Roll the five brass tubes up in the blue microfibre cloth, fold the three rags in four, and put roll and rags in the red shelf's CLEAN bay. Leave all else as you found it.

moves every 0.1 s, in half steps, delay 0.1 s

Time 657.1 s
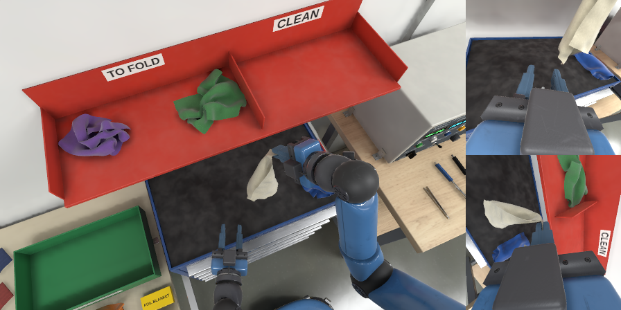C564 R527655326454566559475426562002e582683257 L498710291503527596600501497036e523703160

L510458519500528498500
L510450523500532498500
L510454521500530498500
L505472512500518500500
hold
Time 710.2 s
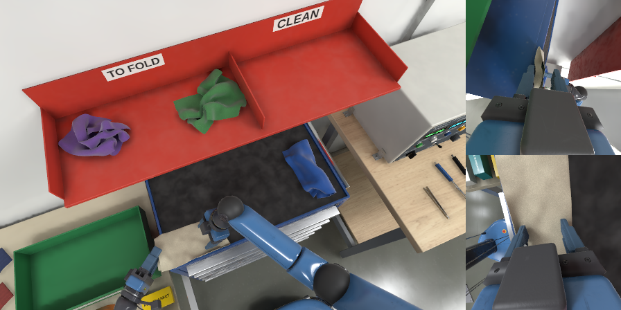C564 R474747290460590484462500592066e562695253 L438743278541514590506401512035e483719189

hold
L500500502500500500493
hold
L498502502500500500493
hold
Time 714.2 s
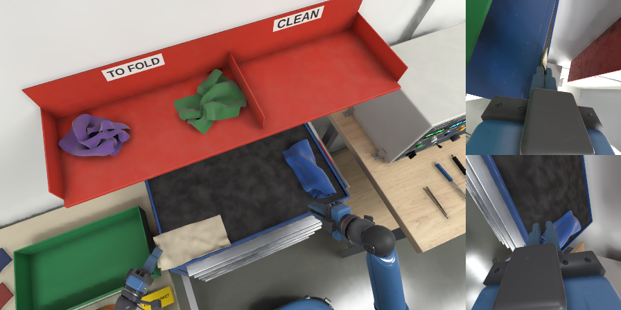C564 R563722310451567555488432572013e617729217 L438744279541514590506401513006e483719189

R506500501502502500500
hold
hold
hold
hold
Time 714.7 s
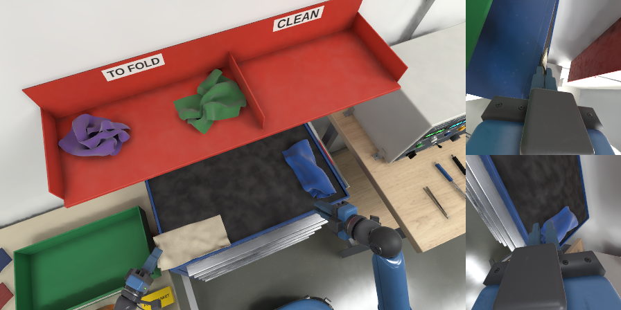C564 R566722311452566558490430571013e618729216 L438744279541514590506401513006e483719189

hold
hold
hold
hold
hold
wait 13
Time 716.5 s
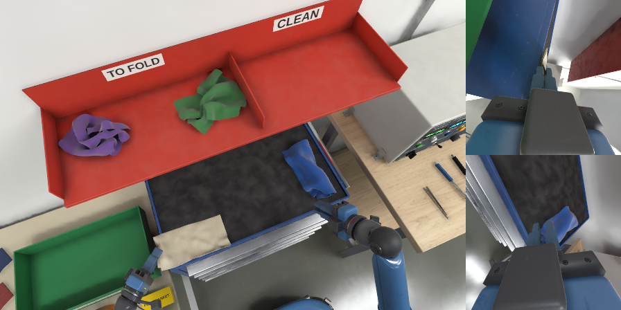C564 R566722311452566558490430571013e618729216 L438744279541514590506401513006e483719189

hold
hold
hold
hold
hold
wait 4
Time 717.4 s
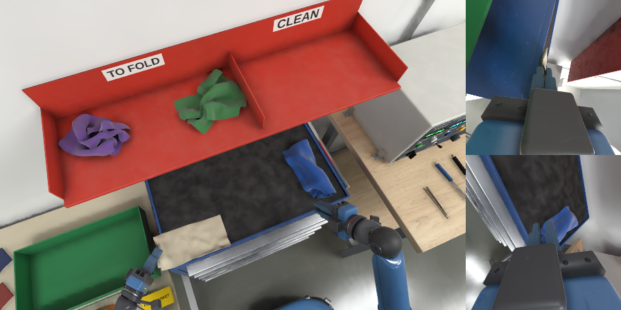C564 R566722311452566558490430571013e618729216 L438744279541514590506401513006e483719189

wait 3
L502494502499500506500
L506486501495500514500
L508480503492500521500
L510476503490500525500
L512476503488500527500
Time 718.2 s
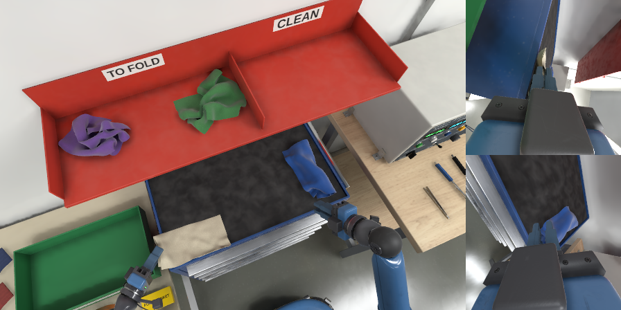C564 R566722311452566558490430571013e618729216 L439740279539523589518403517006e485720189

L510476503488500527500
L510476503488500527500
L509474505489500529500
L512476505491500529500
L514480505490500527500
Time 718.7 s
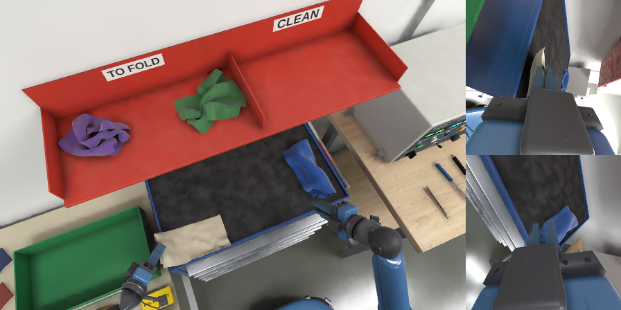C564 R566722311452566558490430571013e618729216 L442733281529543585543414528006e490722188

L517482507488500527500
L521484508488500527500
L523486508488500527500
L521486506488500527500
L521484506488500527500
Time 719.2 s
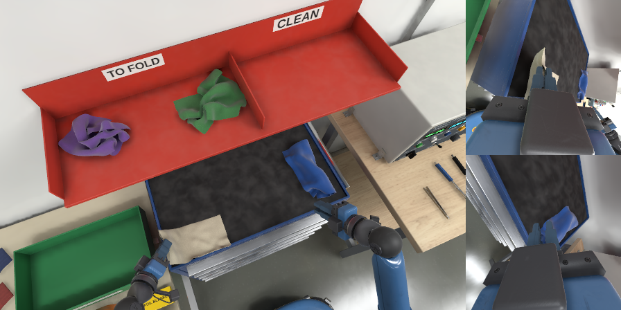C564 R566722311452566558490430571013e618729216 L447729282516558580564432537006e495724189

L521484508488502527500
L523486508489502529500
L523488508489500529500
L525492508488500527500
L527496510488500527500
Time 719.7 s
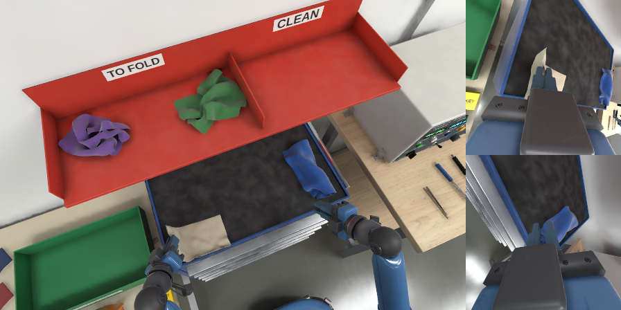C564 R566722311452566558490430571013e618729216 L453726285499569573579457543006e500725191

L527498510488500527500
L527500510490500527500
L527500510491500529500
L527500510489500529500
L529498509488500527500
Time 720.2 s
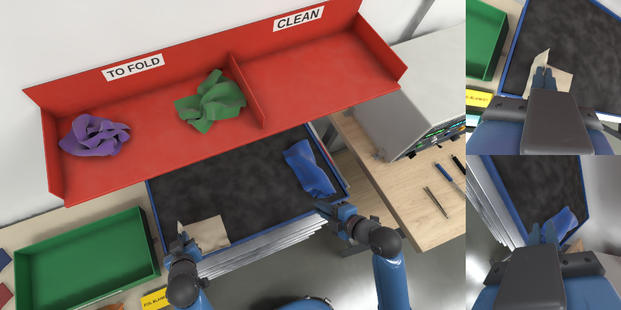C564 R566722311452566558490430571013e618729216 L460725287479573565587484546006e506726191

L529500509488500527500
L529506509488500527500
L529510511488500527500
L529514511489500529500
L529516509489500529500
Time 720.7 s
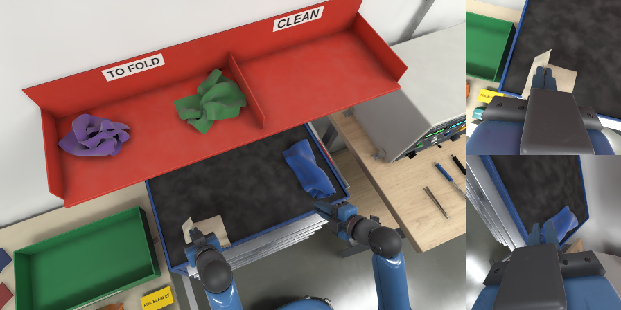C564 R566722311452566558490430571013e618729216 L468727290460572556588513546006e512726192

L531518509490500527500
L529516511490500525500
L525514510490500523500
L519510506493500517500
L510504503497500508500
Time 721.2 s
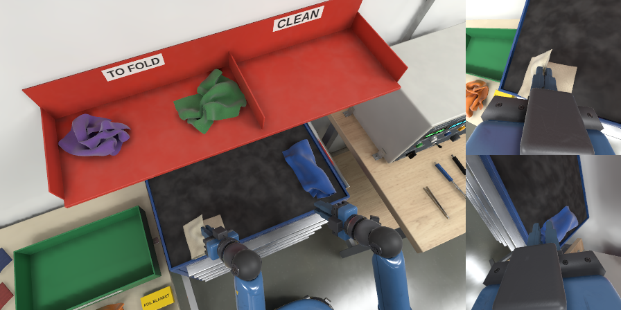C564 R566722311452566558490430571013e618729216 L476731293443565550581538544006e517727192

hold
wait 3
L500498498
hold
hold
hold
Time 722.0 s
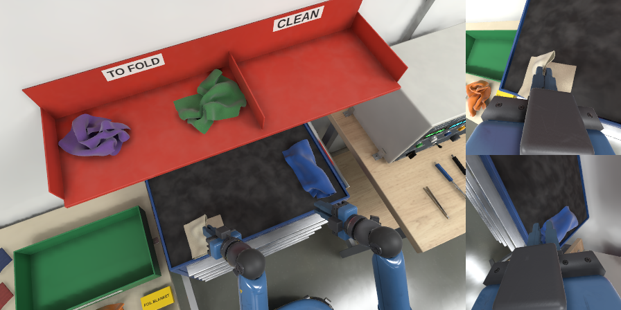C564 R566722311452566558490430571013e618729216 L477731293441564549581540543006e518727192

hold
hold
hold
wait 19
L506504501498500504500
L512510503499500506500
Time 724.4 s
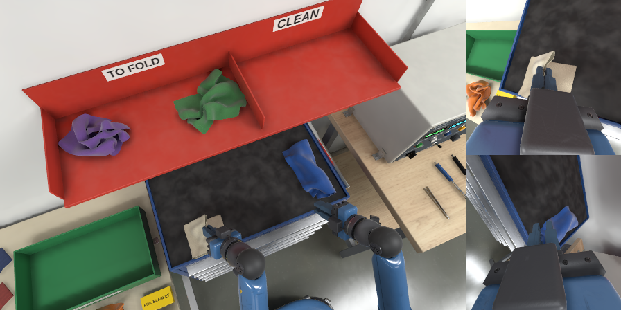C564 R566722311452566558490430571013e618729216 L477731293441564549581540543006e518727192

L519516506497500508500
L521518506495500510500
L521520508495500512500
L521520508495500512500
L519520506497500508500
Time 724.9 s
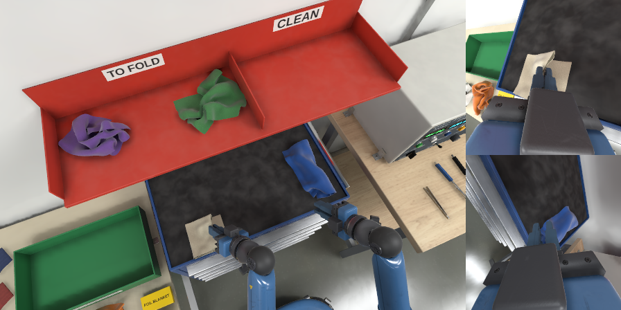C564 R566722311452566558490430571013e618729216 L482736295436561547577549542006e519727192

L516518505499500506500
L514518505497500506500
L514518505497500506500
L510516503498500504500
L508512501498500502500
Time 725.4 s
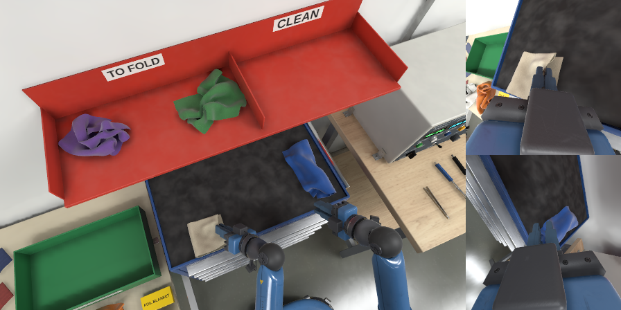C564 R566722311452566558490430571013e618729216 L486741296431557545572556540006e521726193

hold
L502500500
L500500500
hold
hold
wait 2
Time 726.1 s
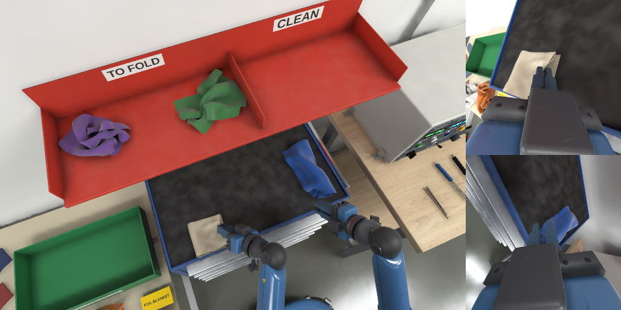C564 R566722311452566558490430571013e618729216 L487743297431557544572557540006e521726193

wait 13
L504500502
hold
L504498502
hold
L500500500
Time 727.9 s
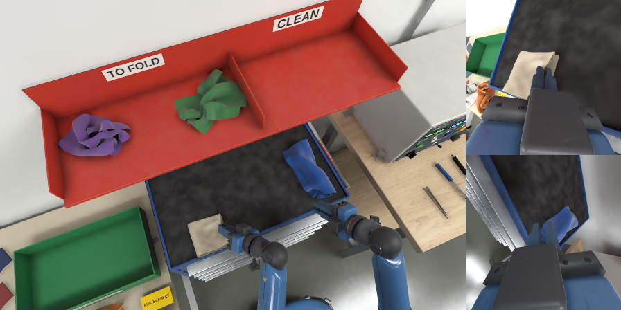C564 R566722311452566558490430571013e618729216 L488743297431557544572557540006e522726193

hold
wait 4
L500500498500500502514
L500500498500500502511
hold
hold
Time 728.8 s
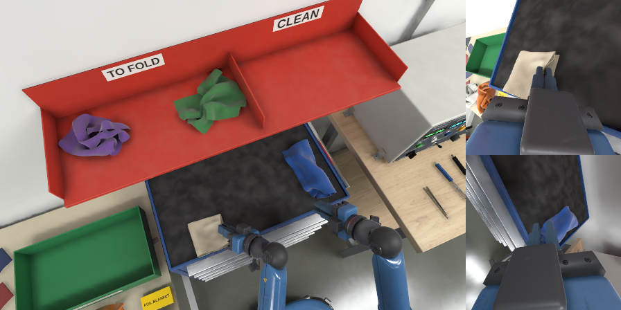C564 R566722311452566558490430571013e618729216 L488743297430556544571558540011e522726193

hold
hold
hold
L500498500
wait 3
L504498500
L510494497500500498500
L514490497
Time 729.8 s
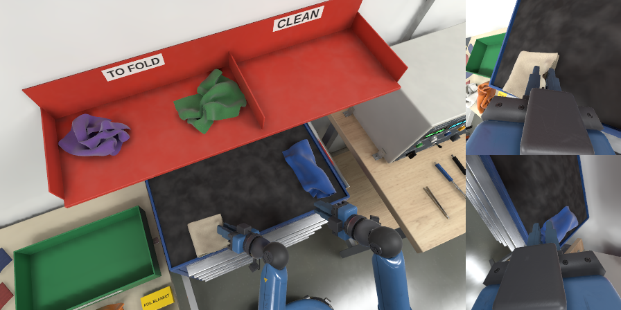C564 R566722311452566558490430571013e618729216 L488743297430556544572557540017e522726193

L518490496
L520488496
L520486494
L521482492
L525476492
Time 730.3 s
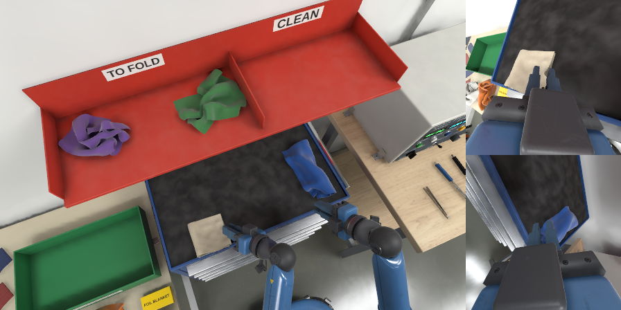C564 R566722311452566558490430571013e618729216 L494739296431557544572557540017e523726193

L525472490
L527472490
L523476492
L518482494
L508490495
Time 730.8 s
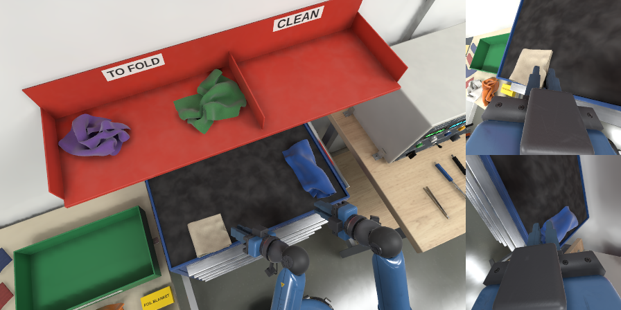C564 R566722311452566558490430571013e618729216 L500732293431557544572557540017e525726194

hold
R500500500
hold
R498500500500500500540 L498498498500500498500
R484502497496498498540 L485490493503500494500
R465504493490494497540 L471480485505500488500
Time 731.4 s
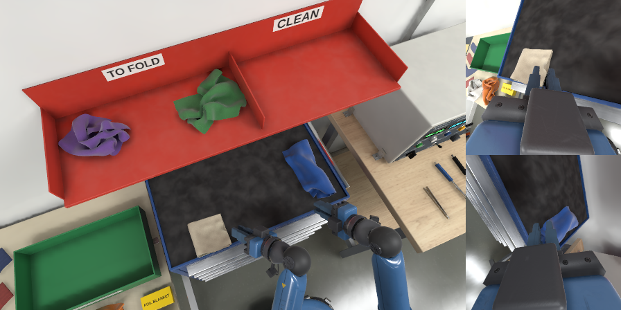C564 R566722311452566557490431571013e618729216 L501731292431557545573556540017e525726194

R447506489485492493540 L452470474507500483500
R434508486483490491540 L441464469510500479500
R428510484483490491528 L437462467510500477500
R428510484481490494500 L437460465510500477500
R430510484481490494500 L441460467510500477500
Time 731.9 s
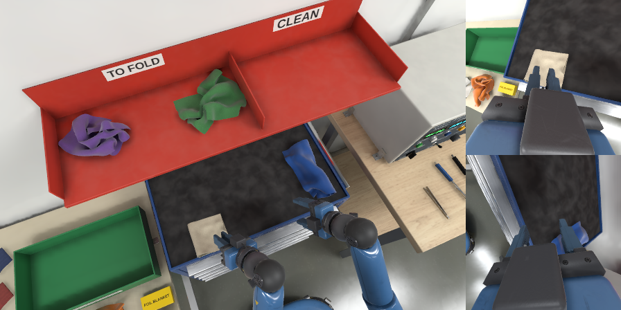C564 R549725307452577543479443579062e611728226 L486722285443566550582538543017e520727189

R428512484481490494500 L443464469510502479500
R425514487479492494500 L444472475511504485500
R421518487477494494500 L446478477513504489500
R418520485477494494500 L446480477513506489500
R416520485477494494500 L446480479513506489500
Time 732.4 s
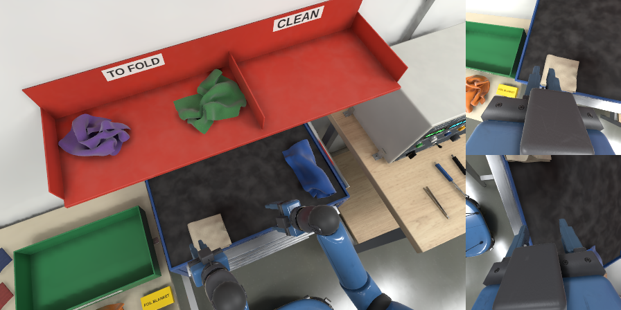C564 R528729303455586523470461587062e598723237 L470714277456568559588519544017e515728186

R418518485477496494500 L446480479513506491500
R421518487477496494500 L448480479513506491500
R421520487479494494500 L448480479513506491500
R421518487480494496500 L448480479513506491500
R428518486482496496500 L454482482511504493500
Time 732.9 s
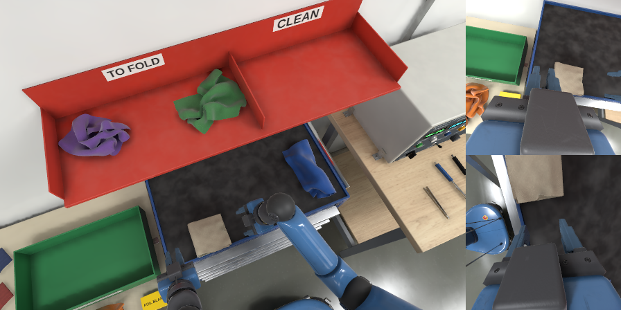C564 R505735299460592502463483591062e583713247 L455708271467563570592505539017e509727185

R437518488486498495500 L461482485508502495500
R447518487490500497500 L467484489506502497500
R455518486492500499500 L471484491504500502500
R457518486492500499500 L473486492504500502500
R457516488492500499500 L473486492504500502500
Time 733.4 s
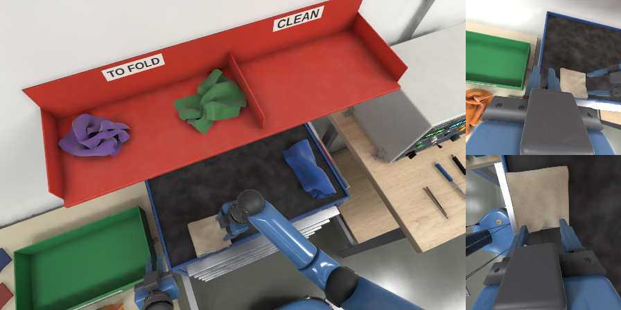C564 R489740296464593489462496592062e571704252 L445704268470559575593500537017e504727185

R463514489494500499500 L477488494
R473510492496500498500 L484490495502500502500
R488504497 L492494497
hold
hold
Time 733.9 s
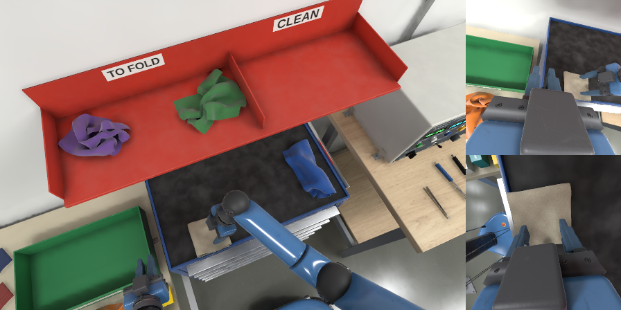C564 R481743294465593485462500592062e565697253 L440702266470557576593500537017e501726186

hold
L500500500
R500502500
R498504500
R500506498
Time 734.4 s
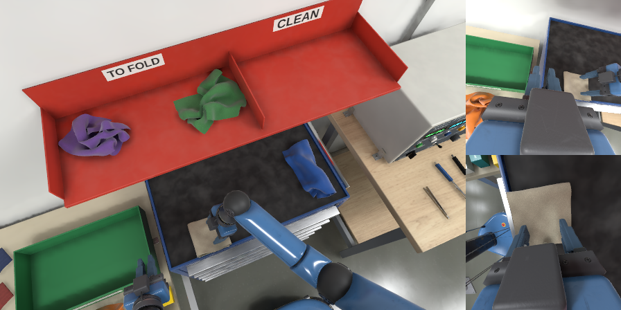C564 R481744294465593485462500592062e565697253 L441702266470557576593500537017e501726186

R500506498
R500508500502502500500
R500508500
R500508500
R500506500
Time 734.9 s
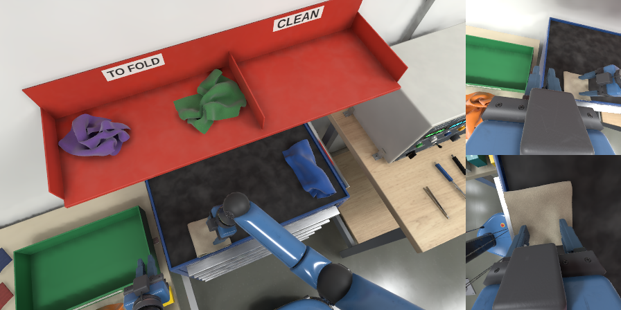C564 R481746293465593486462500593062e565698253 L441702266469557576593500537017e501726186

R500504500
hold
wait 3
R500502498
R500504498
R500504498
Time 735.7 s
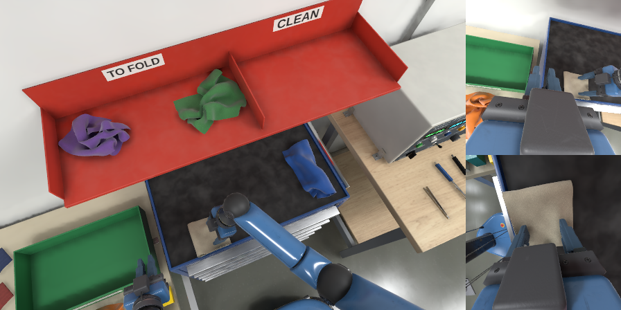C564 R481747293465593486462499593062e565698253 L441702266470557576593500537017e501726186

R502504500
R506504501
R512504503
R517504507
R521506508
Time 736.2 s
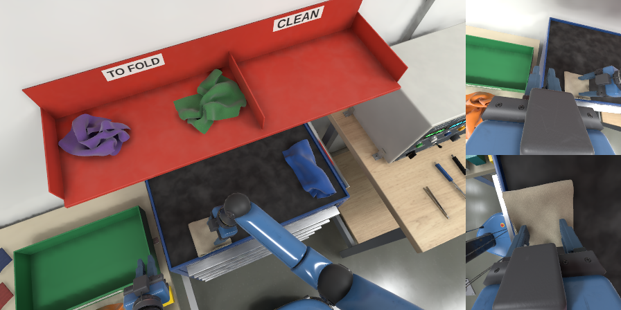C564 R482747294465593486462500593062e566699253 L441702266469557576593500537017e501726186

R523508508
R527510510
R531512509
R531514509
R529516511
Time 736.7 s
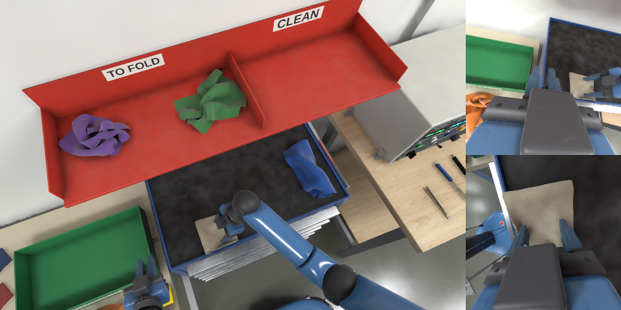C564 R488747296465593486463500593062e570702253 L441702266469557576593500537017e501726186

R527516510
R525516508
R519516506
hold
hold
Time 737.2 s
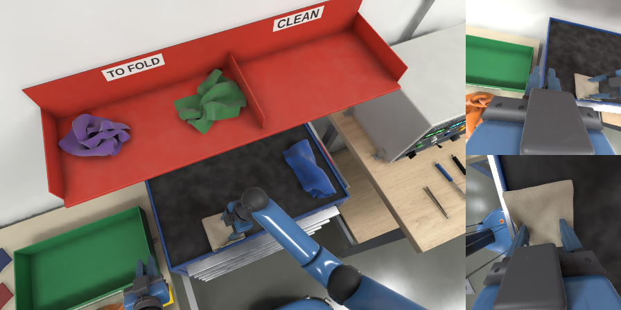C564 R494747298465592486463500593062e573704253 L441702266469557576593500537017e501726186

hold
R504512502
R506510501
R510510503
R518510504
R527510508
R533510509
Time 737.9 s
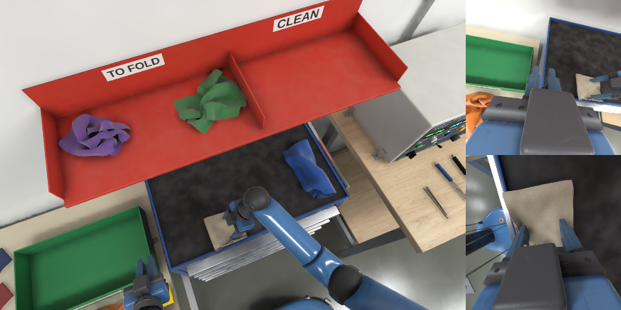C564 R496747298465593486463500593062e574705253 L441702266470557576593500537017e501726186

R539510511
R545510514
R550510516
R556510515
R558510515
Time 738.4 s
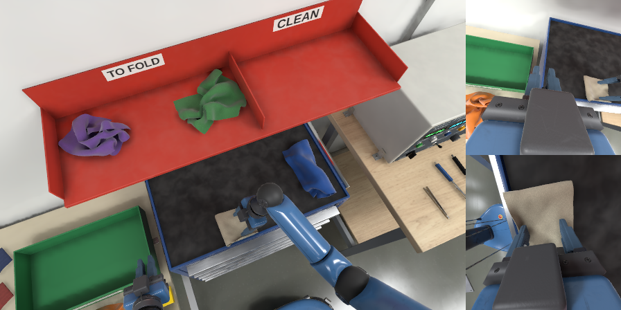C564 R506747302465593486463500593062e580709253 L441702266470557576593500537017e501726186

R560510517
R560510519
R556510517
R537510511
hold
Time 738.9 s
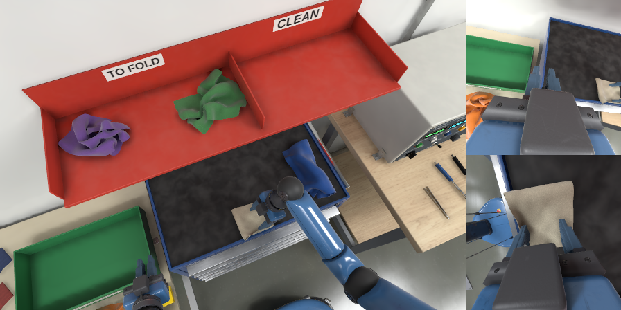C564 R521747307464592486463499593061e588713253 L441702266470557576593500537017e501726186

hold
hold
R510510501
R519508506
R527508512
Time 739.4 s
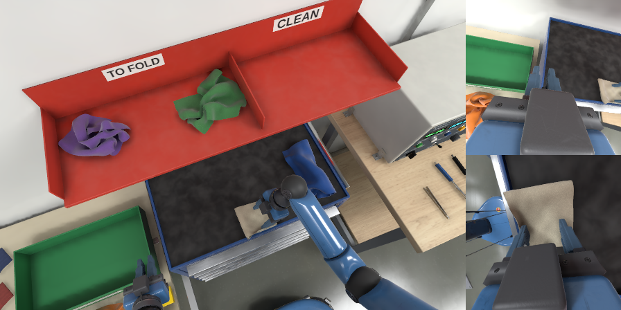C564 R523747308465593486463500593061e589713253 L440702266470557576593500537017e501726186

R535508515
R542508516
R546508518
R550508520
R552508521
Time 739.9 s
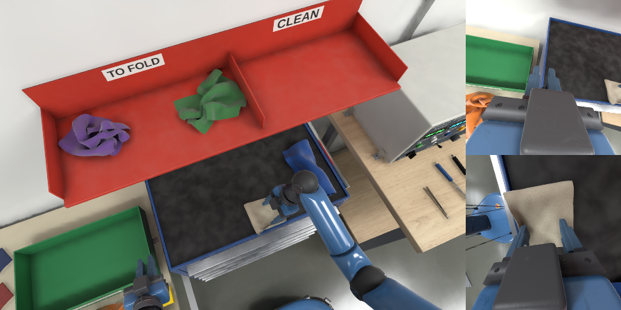C564 R532747312465593486463500593062e593714254 L441702266470557576593500537017e501726186

R552508521
R550508520
R542508516
R533508513
R525508510
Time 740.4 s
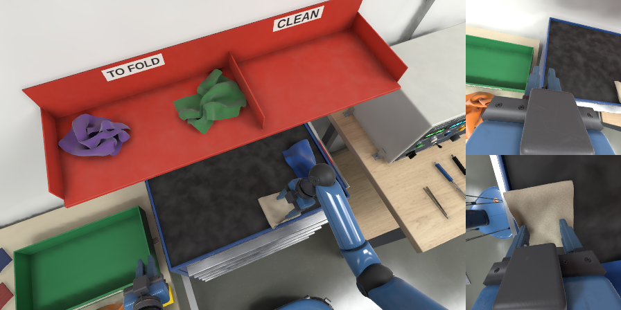C564 R544747317465593486463500593062e598715256 L441702266470557576593500537017e501726186

R517508507
R510508503
hold
hold
hold
